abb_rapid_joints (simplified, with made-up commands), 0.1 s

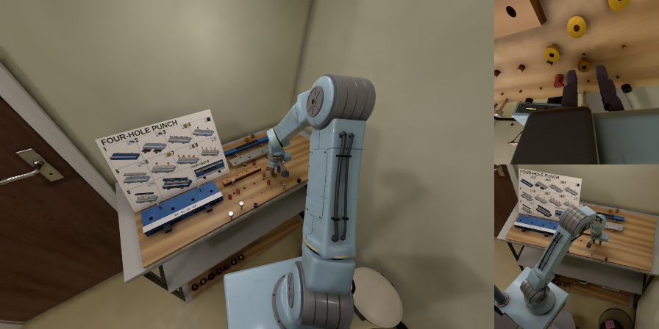R joints 18 33 15 112 -24 42 -25, 526 -57 50, 0 1 -100, 33 -94 -1, 27. Torso joints 471. Head -12 45. Camera 20 168 641, 69 -14 -71, -20 -98 0
MoveAbsJ [18.5,33.4,15.1,112.0,-24.4,42.2,-25.2], v10, fine, tool0;
g_MoveTo 26.7;
Set_torso [471.4];
Set_head [-11.7,45.0];

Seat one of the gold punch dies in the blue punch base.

MoveAbsJ [18.1,34.8,14.6,112.4,-24.4,40.2,-24.3], v80, fine, tool0;
Set_head [-11.6,45.0];
